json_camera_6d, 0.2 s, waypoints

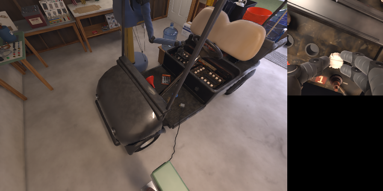R 607 -653 2061, 0 58 81, 76 52 -38, 20, tips 0 -22 176, 15 20 178, -15 21 177. Base. Camera 1822, 0 -59 -81
{"arm": {"position": [0.607, -0.653, 2.061], "rotation": [0.647, -0.620, 0.444, 0.762, 0.523, -0.381], "gripper": 0.020, "thumb": [0.000, -0.022, 0.176], "index": [0.015, 0.020, 0.178], "middle": [-0.015, 0.021, 0.177]}, "base": [0.000, 0.000, 0.000]}

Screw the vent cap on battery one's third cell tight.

{"arm": {"position": [0.607, -0.652, 2.062], "rotation": [0.852, -0.426, 0.304, 0.524, 0.690, -0.500], "gripper": 0.006, "thumb": [0.000, 0.003, 0.165], "index": [0.015, -0.001, 0.170], "middle": [-0.015, 0.002, 0.169]}, "base": [0.000, 0.000, -0.001]}
